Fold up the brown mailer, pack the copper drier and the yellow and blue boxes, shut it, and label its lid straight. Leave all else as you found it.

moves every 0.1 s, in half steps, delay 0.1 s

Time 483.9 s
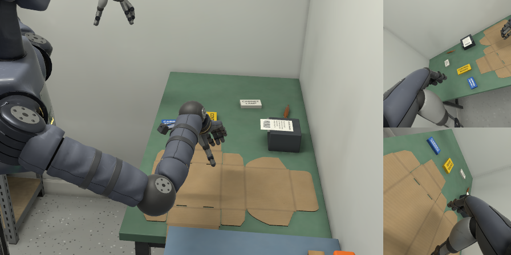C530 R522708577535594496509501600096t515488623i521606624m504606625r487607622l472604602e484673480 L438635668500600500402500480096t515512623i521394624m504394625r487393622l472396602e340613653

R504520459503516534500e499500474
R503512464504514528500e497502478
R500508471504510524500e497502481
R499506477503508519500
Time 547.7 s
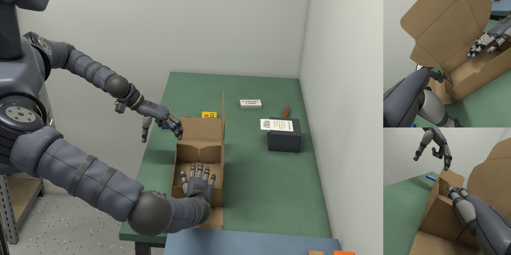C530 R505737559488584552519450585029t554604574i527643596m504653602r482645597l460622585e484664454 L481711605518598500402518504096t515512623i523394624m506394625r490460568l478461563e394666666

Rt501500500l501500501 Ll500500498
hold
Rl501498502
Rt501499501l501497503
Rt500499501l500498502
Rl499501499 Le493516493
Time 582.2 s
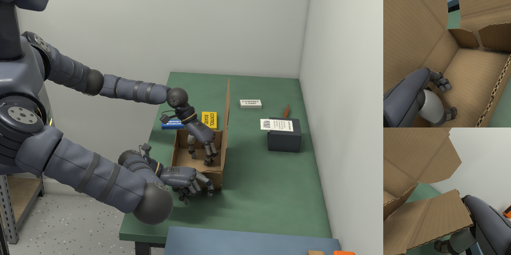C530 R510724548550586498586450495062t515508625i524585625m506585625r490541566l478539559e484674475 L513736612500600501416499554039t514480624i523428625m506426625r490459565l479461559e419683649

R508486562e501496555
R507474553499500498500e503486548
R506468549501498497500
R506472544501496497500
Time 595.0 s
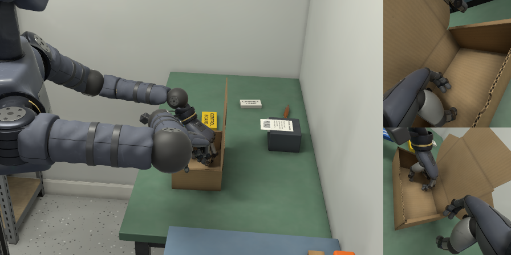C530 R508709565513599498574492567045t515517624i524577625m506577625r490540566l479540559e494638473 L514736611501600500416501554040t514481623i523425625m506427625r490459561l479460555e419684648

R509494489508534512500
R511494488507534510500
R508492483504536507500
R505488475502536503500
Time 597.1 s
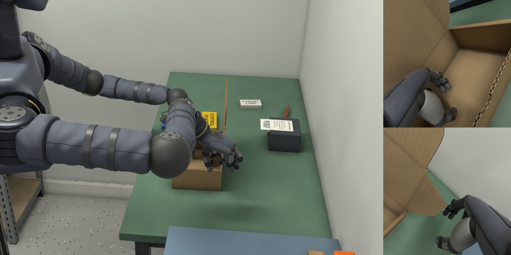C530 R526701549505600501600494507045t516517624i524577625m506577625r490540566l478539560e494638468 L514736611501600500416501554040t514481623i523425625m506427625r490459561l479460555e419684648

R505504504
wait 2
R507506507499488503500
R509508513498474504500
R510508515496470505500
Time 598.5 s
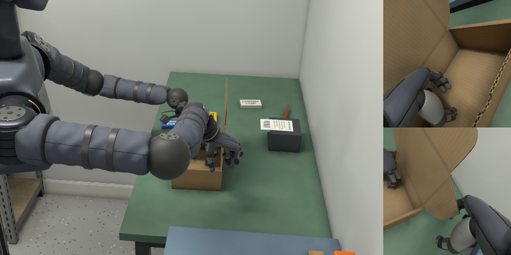C530 R526703555499600499587502549045t516517624i524577625m506577625r490540566l478539560e493637466 L514736611501600500416501554040t514481623i523426625m506427625r490459561l479460555e419683648

R457506519505504489500e501510504
R459508529509510484500
R465510538512512478500i500499500
R473510542516512473500
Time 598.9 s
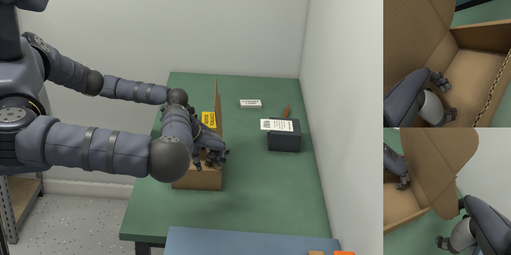C530 R517704558507600503589492546046t516517624i523578625m506577625r490540566l478539560e493639466 L514736611501600500416500554040t514481623i523426625m506427625r490459561l479460555e419684648

R481512544519512471500
R490512543521510469500i501500500
R497514543521510469500
R503514544519510468500i502502500e492544546
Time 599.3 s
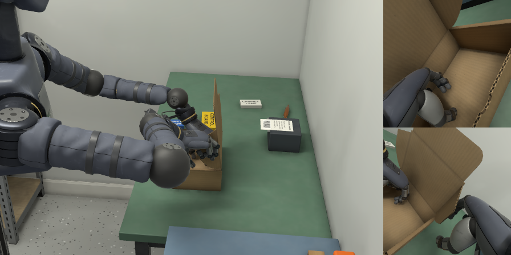C530 R513705566528595514588468535045t516517624i523575625m506577625r490540566l478539560e493648473 L514736611501600500416501554040t514481623i523426625m506427625r490459561l479460555e419684648

R510514544518508466500e492536549
R519514543517508467500
R527514540515510468500i502503500
R535512539511512476500i502503501
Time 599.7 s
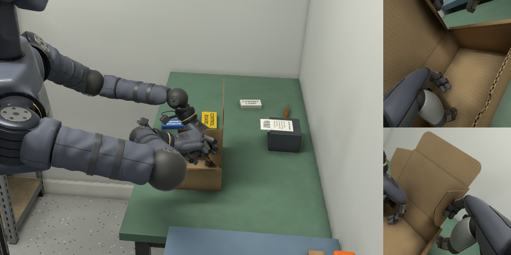C530 R515707574551583524580444523044t516517624i523575625m506577625r490540566l478539560e491657483 L514736611501600500416501554040t514481623i523425625m506427625r490459561l479460555e419684648

R542510534507512486500i501504501
R548506526503510493500
R548506518502506499500e499496520
R534504508i500503500m500501501
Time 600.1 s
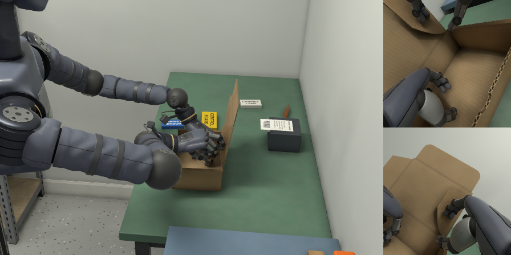C530 R523708581563574524573433512045t516517624i524576626m506576625r490540566l478539560e488663491 L513736611501600500416501554040t514481623i523425625m506427625r490459561l479460555e419684648

R517504503
Rm500504501
R506506501m500504501
R489506498498498501500m500505501
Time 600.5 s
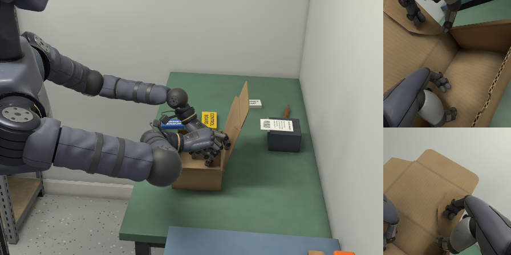C530 R526708581563574524573433511044t516517624i524577626m506574625r490540566l478539560e489662492 L513736611501600500416501554040t514481623i523425625m506427625r490459561l479460555e419684648

R468504492498494501500
R462504482497492502500i499500500m500504501
R468504473494490506500i499499500e508486466
R477500472491490516500m500499500
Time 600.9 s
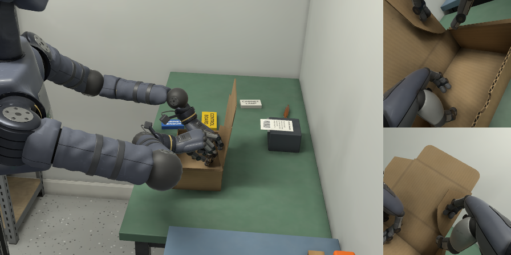C530 R519708579562574526573434515047t516517624i524578626m506579626r490540566l478539560e489662489 L513736611501600500416501554040t514481623i523425625m506427625r490459561l479460555e419684648

R485496474487490528500
R491494475485492532500m500498499
R497494473484492530500
R501494473484492530500e510458465
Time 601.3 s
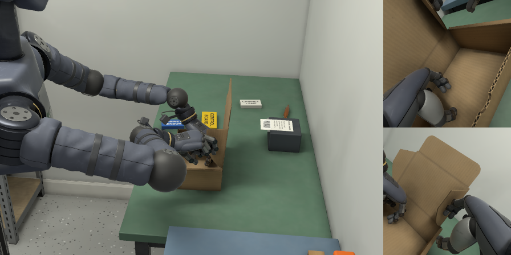C530 R514707572545586522583450526046t516517624i523577626m506577625r490540566l478539560e491656481 L514736611501600500416501554040t514481623i523425625m506427625r490459561l479460555e419684648

R506494472483490528500i500499500e508456466
R508494473483490528500e507456467
R509496474484492527500e504460471
R509498484489494517500
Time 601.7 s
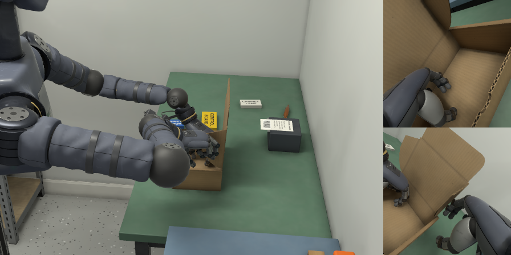C530 R513705565525596513589472537046t516517624i523577626m506577625r490540566l478539560e493647473 L514736611501600500416501554040t514481623i523425625m506427625r490459561l479460555e419684648

R507500496
hold
hold
R477504472498498501500 L489508502
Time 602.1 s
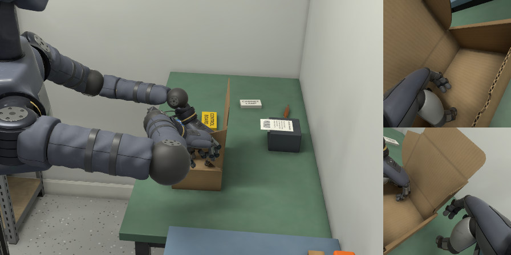C530 R513705564521597511589477539045t516517624i523576626m506577625r490540566l478539560e493644471 L514736611501600500416501554040t514481623i523425625m506427625r490459561l479460555e419684648

R451504441498496504500 L487474502t501498501i501501501m500499501r500500501l500500501
R448502419496486505500e484488415 L490442499t501502501i501500500m500497500r500500502l500500502
R455498407493478507500e477470400 L494420499t500505501i500497500m500496500r500499503l501501503
R460498404491474508500e467468392 L494418499i500497500m500497500r500500502l501501503
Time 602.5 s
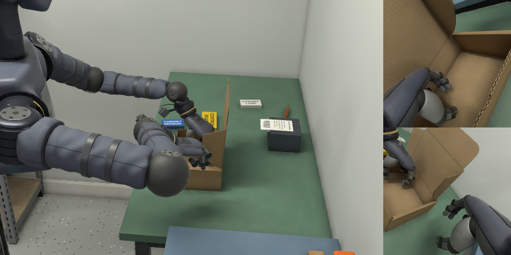C530 R505705551517598509586480546045t516517624i523576626m506577625r490540566l478539560e492643460 L512728611499600501416499554040t515480624i524425625m506425625r490459562l478460557e418681651

R462502407492472510500e456470395 L493428497500498500500t500503500r500500502
R465502408492472510500 L483450482499486498500
R464500406492474510500 L470474462498472494500r500501501l500500501
R463500405491474508500 L462484453499466488500r500501501
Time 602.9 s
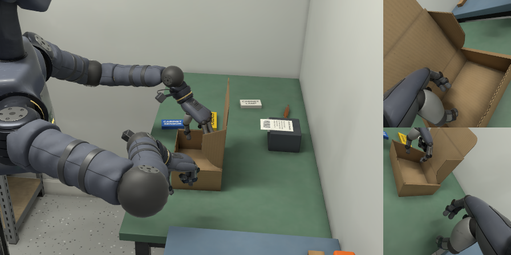C530 R497705530509599506576489564045t516517624i523576626m506577625r490540566l478539560e482637436 L509715609500600501412500548046t515483624i524423625m506423625r490459565l479461559e418677654

R463500405491474508500 L462484451499466488500
R465500408491474511500e414470418 L463484452498466489500
R468500416492474510500e413478431 L466486453498466489500r500500501
R480500448494484506500e442496457 L466486453498466489500
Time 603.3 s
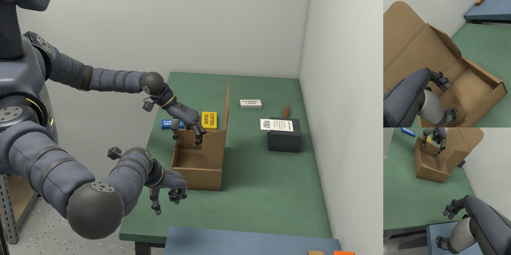C530 R489705509502600501563498578045t516517624i523576626m506577625r490540566l478539560e465631416 L501711598509600501403508524046t515483624i524423625m506423625r490460565l479461560e412681653

Re481504486 L465486454498466489500
R500502500498498501500 L465486454499466488500
L467488455501464490500
L466486453499464491500
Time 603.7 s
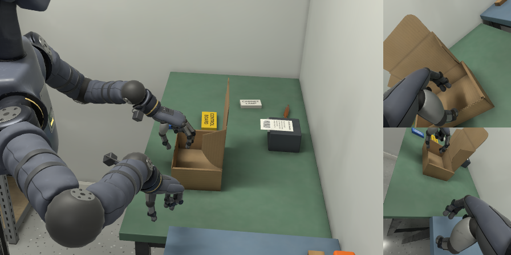C530 R487705505500600500559500581045t516517624i523576626m506577625r490540566l478539560e457631410 L494708588517598503401517498046t515483624i524423625m506423625r490460566l479461560e411690646

L465484451498466489500
L465484451499466488500
L467486455501468490500
L479492473501480494500
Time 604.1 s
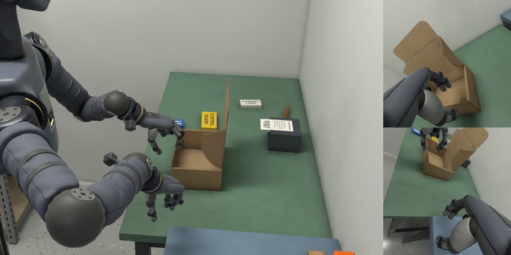C530 R487705505500600500559500581045t516517624i523576626m506577625r490540566l478539560e457631410 L487704578524597507407525473046t515483624i524423625m506423625r490460566l479461560e415700632

hold
hold
hold
L500500500
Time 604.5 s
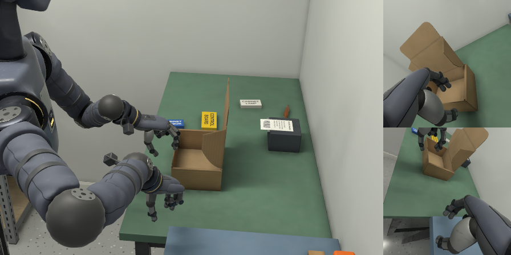C530 R487705505500600500559500581045t516517624i523576626m506577625r490540566l478539560e457631410 L485704576525596509409526467046t515483624i524423625m506423625r490460566l479461560e417702626

hold
R499500498
R495498496
R495496496
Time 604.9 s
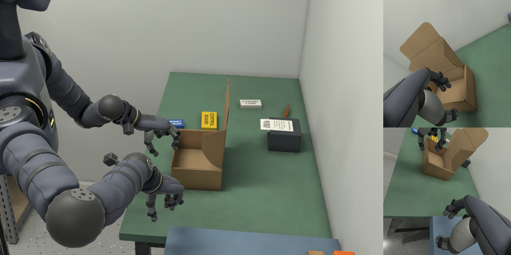C530 R487705505500600500559500581045t516517624i523576626m506577625r490540566l478539560e457631410 L485703576525596509409526468046t515483624i524423625m506423625r490460566l479461560e417702626

hold
hold
hold
B500500502
B500500508
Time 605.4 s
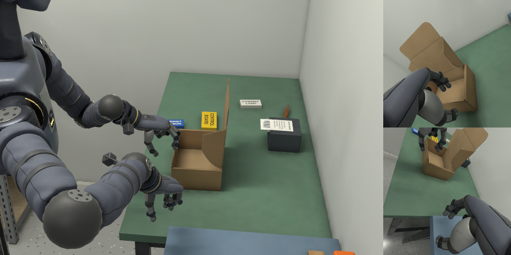C530 R486704504500600500559500581045t516517624i523576626m506577625r490540566l478539560e456631410 L485703576525596509409526468046t515483624i524423625m506423625r490460566l479461560e417702626

B500500517
B500500525
R499500503 L499502503 B500500533
B500500540
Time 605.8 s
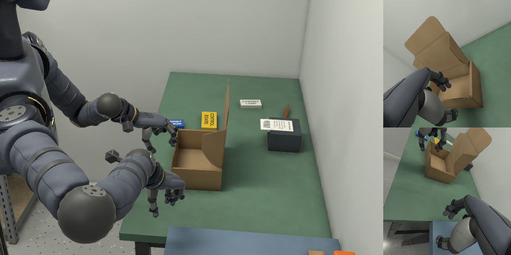C530 R487704510500600500554500584045t516517624i523576626m506577625r490540566l478539560e462631413 L482703581524596510411526463046t515483624i524423625m506423625r490460566l479461560e413702627

R499500503 B500500547
B500500554
B500500560
L499500503 B500500565
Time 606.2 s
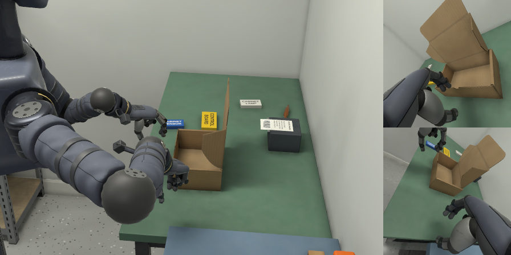C530 R489704526500600500541500591045t516517624i523576626m506577625r490540566l478539560e477631425 L474704595522596514418526450046t515483624i524423625m506423625r490460566l479461560e399702631

B500500570
B500500574
B500500577
B500500580
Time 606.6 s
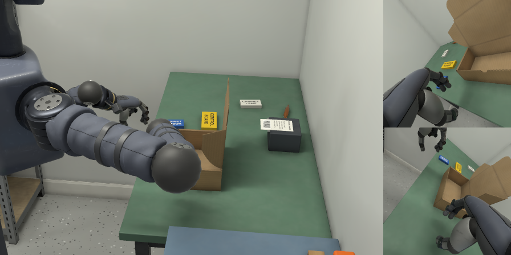C530 R488704549500600500521500598045t516517624i523576626m506577625r490540566l478539560e497631447 L458704614519596518430526433046t515483624i524423625m506423625r490460566l479461560e378702632

B500500582
R499500503 B500500584
B500500584
B500500583
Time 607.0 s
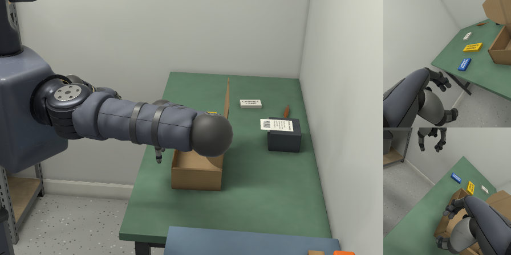C530 R480704575500600500496500600045t516517624i523576626m506577625r490540566l478539560e514631478 L435704629514596522449526418046t515483624i524423625m506423625r490460566l479461560e353702628

B500500582
L499498498 B500500580
B500500577
B500500573
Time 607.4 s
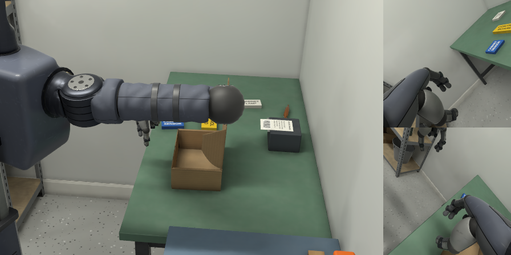C530 R467705597501600500472500596045t516517624i523576626m506577625r490540566l478539560e523631512 L409704639508596525470526408046t515483624i524423625m506423625r490460566l479461560e330702617

B500500568
R501500497 B500500563
B500500558
B500500552
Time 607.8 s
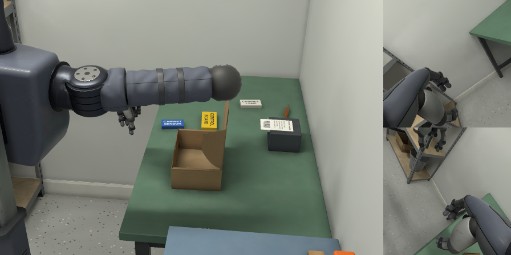C530 R452705612501600500453500588045t516517624i523576626m506577625r490540566l478539560e524631541 L387704642503596526489526404046t515483624i524423625m506423625r490460566l479461560e314702605

B500500545
B500500537
R502498499 L502500499 B500500529
B500500522
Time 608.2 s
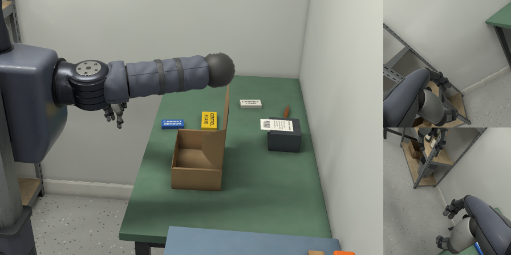C530 R441705620501600500442500581045t516517624i523576626m506577625r490540566l478539560e521631561 L373704642499596526502526404046t515483624i524423625m506423625r490460566l479461560e304702594

R502500499 B500500514
R502500499 L503500501 B500500506
B504500501
B511500500
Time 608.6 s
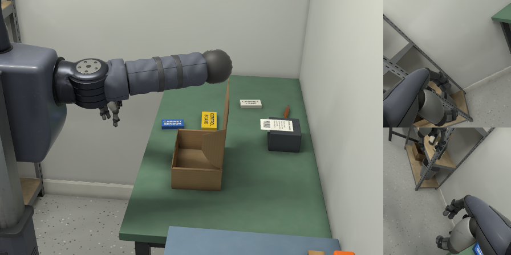C530 R438704622501600500439500579045t516517624i523576626m506577625r490540566l478539560e520631567 L369704641498596526505526404046t515483624i524423625m506423625r490460566l479461560e301703590

B519500499
B527500499
B535500500
B543500500
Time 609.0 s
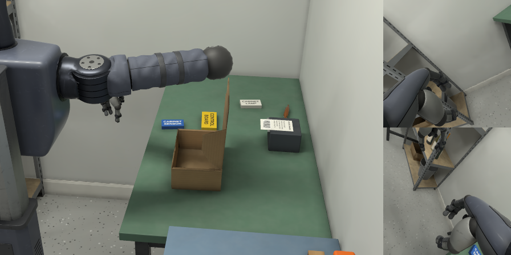C530 R439704631501600500439500579045t516517624i523576626m506577625r490540566l478539560e521631574 L370703650498596527505527404046t515483624i524423625m506423625r490460566l479461560e302703598

B549500500
B555500500
B560500500
B564500500
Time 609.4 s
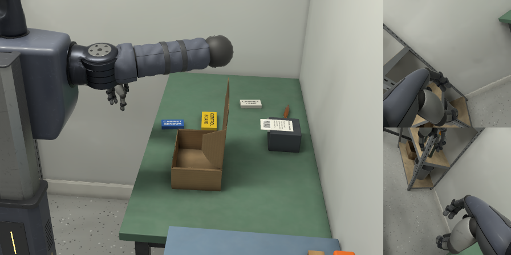C530 R440704653501600500439500579045t516517624i523576626m506577625r490540566l478539560e522631595 L372703672498596526505527404046t515483624i524423625m506423625r490460566l479461560e304703619

B567500500
B569500500
B571500500
B571500500
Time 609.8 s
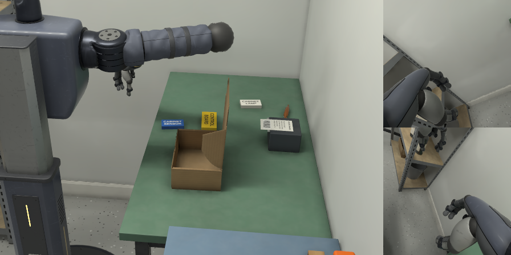C530 R443704683501600500439500579045t516517624i523576626m506577625r490540566l478539560e525631623 L374704702498596526505526404046t515483624i524423625m506423625r490460566l479461560e306703647

B570500500
B568500500
B566500500
B562500500
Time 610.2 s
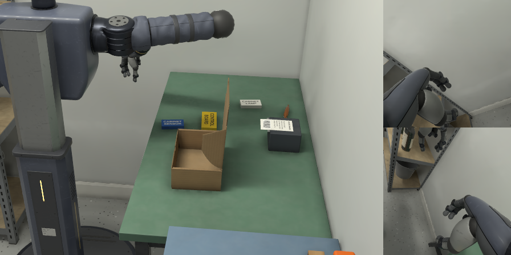C530 R445704713501600500439500579045t516517624i523576626m506577625r490540566l478539560e527631654 L377704732498596526505526404046t515483624i524423625m506423625r490460566l479461560e309703678

B557500500
B552500500
B546500500
B539500500
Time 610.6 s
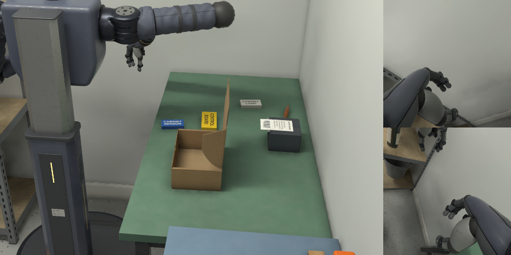C530 R448704737501600500439500579045t516517624i523576626m506577625r490540566l478539560e530631679 L379704756498597526505526404046t515483624i524423625m506423625r490460566l479461560e311703703

B531500500
B523500500
B515500500
B507500499
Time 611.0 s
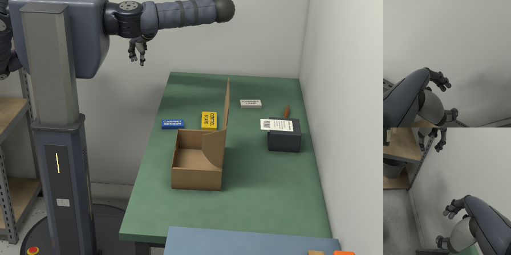C530 R449705750501600500439500579045t516517624i523576626m506577625r490540566l478539560e531631693 L380704769498597526505526404046t515483624i524423625m506423625r490460566l479461560e312703717

B502500497
B500500493
B500500487
B500500481
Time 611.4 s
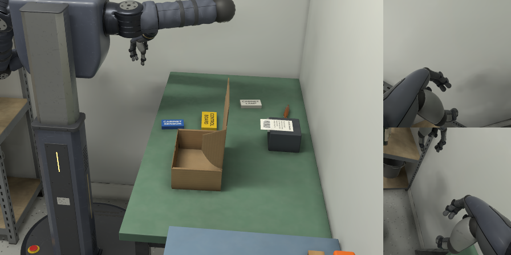C530 R450704749501600500440500580045t516517624i523576626m506577625r490540566l478539560e531631694 L382704770499596526504526404046t515483624i524423625m506423625r490460566l479461560e313703720

B500500475
B500500469
B500500464
R502500499 B500500459
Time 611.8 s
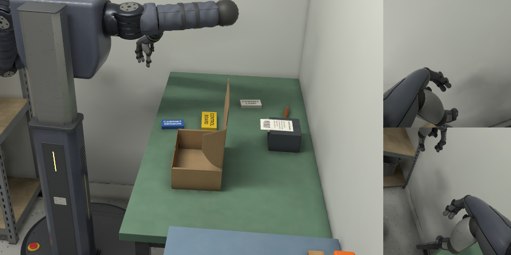C530 R457704745501600500447500585045t516517624i523576626m506577625r490540566l478539560e533631684 L391704770501596526496526404046t515483624i524423625m506423625r490460566l479461560e318703725

B500500453
L503500501 B500500448
B500500444
R501500497 B500500440
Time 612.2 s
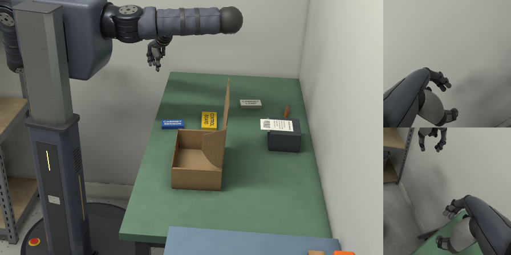C530 R469704735501600500460500592045t516517624i523576626m506577625r490540566l478539560e535631664 L407704770505596526482526405046t515483624i524423625m506423625r490460566l479461560e328703735

R501500497500502500500 B500500436
B500500432
B500500428
B500500425
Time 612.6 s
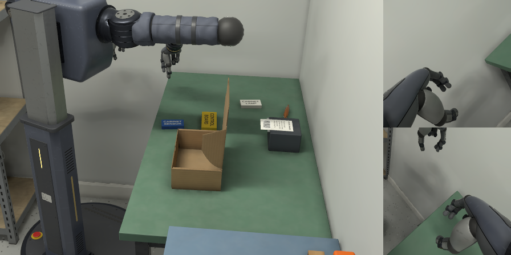C530 R482705718500600500479500598045t516517624i523576626m506577625r490540566l478539560e534631637 L429704765510596524464526411046t515483624i524423625m506423625r490460566l479461560e344703747

B500500422
B500500420
B500500418
B500500416
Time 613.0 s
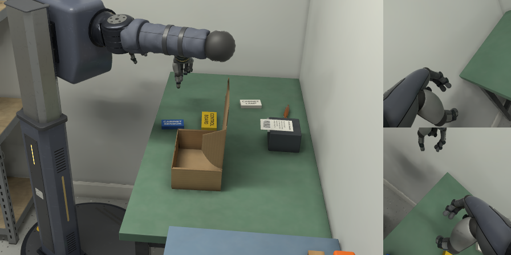C530 R494705696500600500503500600045t516517624i523576626m506577625r490540566l478539560e525631605 L453704754515596521444526422046t515483624i524423625m506423625r490460566l479461560e365703756

B500500415
B500500414
B500500414
B500500413
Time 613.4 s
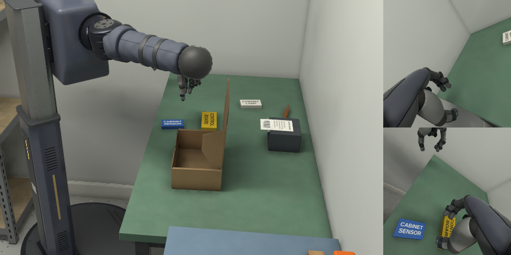C530 R500705669500600500528500596045t516517624i523576626m506577625r490540566l478539560e507631574 L475704736520596517426526439046t515483624i524423625m506423625r490460566l479461560e391703760

B500500414
B500500415
B500500416
B500500418
